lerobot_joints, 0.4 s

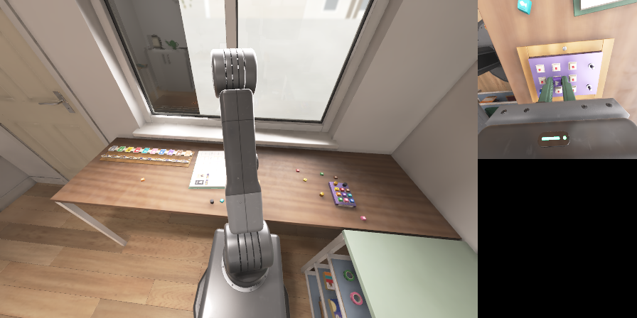R joints -13 44 119 0 17 -77, 384 9 38, 0 0 -100, 100 0 0, 17. Torso joints 434. Base. Camera -88 8 739, 71 7 -70, 10 -100 0
{"j1.pos": -13.2, "j2.pos": 43.6, "j3.pos": 119.4, "j4.pos": 0.1, "j5.pos": 17.2, "j6.pos": -77.0, "grip.pos": 16, "t1.pos": 434.0, "forward.pos": 0.0, "left.pos": 0.0, "turn_left.pos": 0.0}

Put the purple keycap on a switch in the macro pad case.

{"j1.pos": -13.1, "j2.pos": 43.9, "j3.pos": 119.4, "j4.pos": 0.1, "j5.pos": 16.9, "j6.pos": -77.1, "grip.pos": 29, "t1.pos": 433.5, "forward.pos": 0.0, "left.pos": -0.1, "turn_left.pos": 0.0}
